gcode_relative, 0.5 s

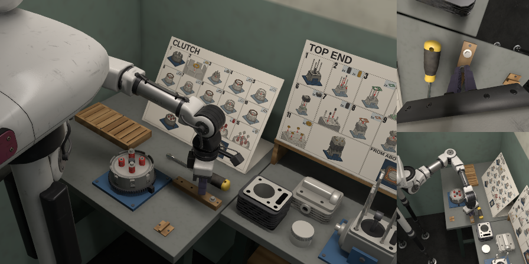R 590 -206 840, 0 0 -100, -95 -32 0, 9. Base. Camera -182 -522 1643, 74 33 -59, 45 -89 6

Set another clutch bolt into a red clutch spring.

G91 G1 X-5.5 Y23.2 Z40.8 A0.2 B0.3 C16.9 S0.1
